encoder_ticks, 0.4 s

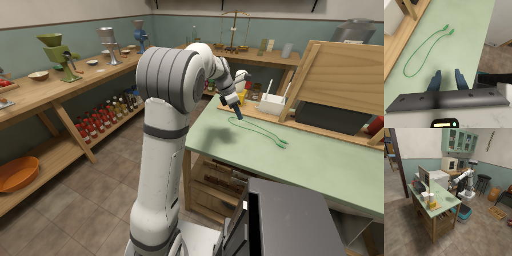R joints 97 19 92 -33 68 80, -113 -527 978, -50 -3 -86, -24 96 11, 33. Torso joints 328. Base. Head -75 40. Camera -55 68 1369, 20 -74 -64, -97 -26 0
3147,2261,3092,1677,2817,2955,33,328,0,0,2048,1195,2504

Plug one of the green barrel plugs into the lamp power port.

3211,2369,2990,1622,2867,3088,33,328,0,0,2048,1197,2504
